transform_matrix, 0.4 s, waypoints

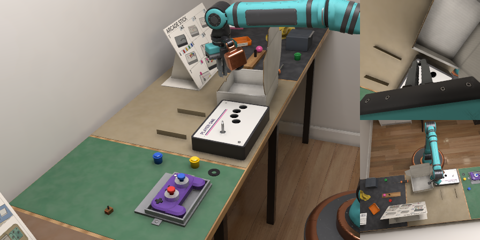R 641 151 1009, 1 -5 -100, -50 -86 4, 8. Base. Camera -313 1335 1680, 62 -61 -49, -73 -68 -8
matrix: 0.866 -0.500 0.009 0.641 -0.500 -0.865 -0.047 0.151 0.031 0.037 -0.999 1.009; gripper: 0.008
base: 0.000 0.000 0.000

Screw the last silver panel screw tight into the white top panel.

matrix: 0.936 -0.353 0.005 0.601 -0.353 -0.936 -0.003 0.188 0.006 0.001 -1.000 0.942; gripper: 0.000
